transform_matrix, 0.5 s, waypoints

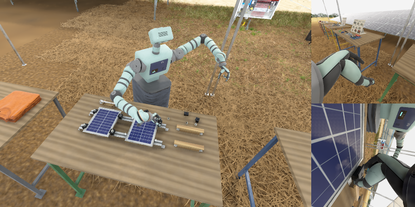R 560 -272 71, 55 49 -68, -69 72 -4, 20, tips 13 15 105, 12 58 105, 5 38 53. L 524 397 195, 29 -64 -71, -91 -42 1, 34, tips 13 -7 105, 13 -71 105, 5 -36 63. Base. Camera 1137 -714 966, -59 40 -70, 54 84 3
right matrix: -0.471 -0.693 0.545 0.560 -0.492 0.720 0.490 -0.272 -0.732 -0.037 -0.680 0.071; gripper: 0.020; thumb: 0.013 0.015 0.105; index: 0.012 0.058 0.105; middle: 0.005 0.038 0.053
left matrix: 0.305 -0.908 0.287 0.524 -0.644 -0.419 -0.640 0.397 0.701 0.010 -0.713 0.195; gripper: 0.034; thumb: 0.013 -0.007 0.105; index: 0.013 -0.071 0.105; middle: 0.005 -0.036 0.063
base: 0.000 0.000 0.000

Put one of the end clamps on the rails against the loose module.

right matrix: -0.471 -0.694 0.545 0.559 -0.492 0.719 0.490 -0.272 -0.732 -0.037 -0.680 0.070; gripper: 0.005; thumb: 0.015 0.036 0.100; index: 0.015 0.040 0.099
left matrix: 0.305 -0.908 0.287 0.524 -0.644 -0.419 -0.640 0.398 0.701 0.010 -0.713 0.195; gripper: 0.035; index: 0.013 -0.072 0.105
